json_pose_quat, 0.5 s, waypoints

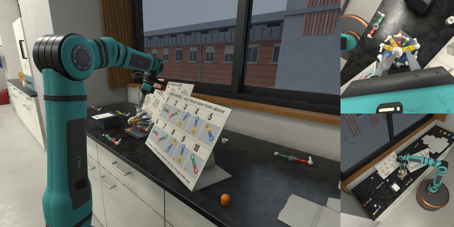R 525 367 978, -30 19 -93, 54 84 -1, 46. Base. Camera 21 -566 1231, 58 76 -28, 80 -61 -1
{"arm": {"position": [0.525, 0.367, 0.978], "rotation": [0.176, -0.279, -0.943, -0.049], "gripper": 0.046}, "base": [0.000, 0.000, 0.000]}

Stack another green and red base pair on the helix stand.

{"arm": {"position": [0.566, 0.322, 1.034], "rotation": [0.174, -0.283, -0.942, -0.051]}}
